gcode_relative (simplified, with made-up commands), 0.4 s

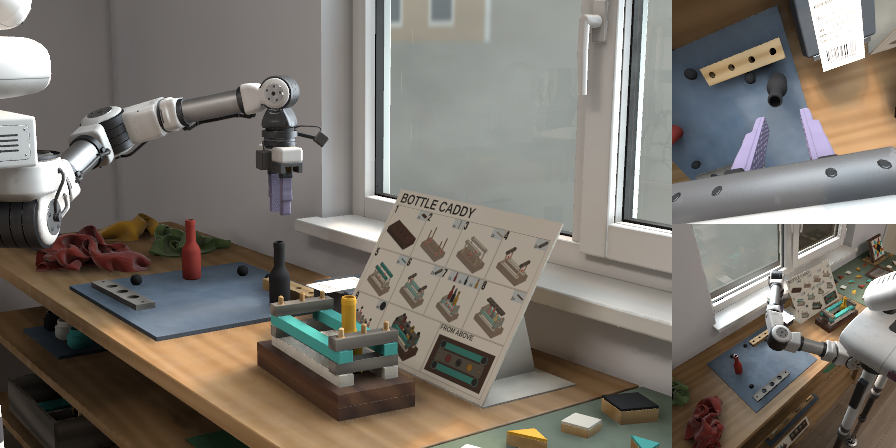R 741 -5 216, -1 0 -100, -11 -99 0, 38. Base. Camera -252 -1673 538, 55 82 -18, 83 -56 0

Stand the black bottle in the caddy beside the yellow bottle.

G91 G1 X3.5 Y10.7 Z-35.9
